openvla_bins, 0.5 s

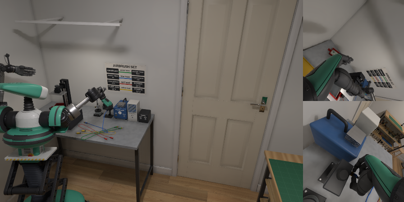R -419 90 2172, -19 84 51, 95 28 -12, 4, tips 13 32 108, 18 56 109, 6 45 62, -10 43 56, -22 42 51. L -1006 -266 1911, 95 3 31, 31 -3 -95, 96, tips 15 12 123, 21 -106 124, 4 -106 125, -13 -107 122, -28 -104 102. Base. Camera 1097, 0 -91 -42

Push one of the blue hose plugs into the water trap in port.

125 133 118 128 128 128 33 130 125 127 127 135 127 128 127 136 128 126 135 129 126 131 128 128 128 128 128 128 255 128 128 128 128 128 128 128 128 128 128 128 128 128 128 128 128 128 128
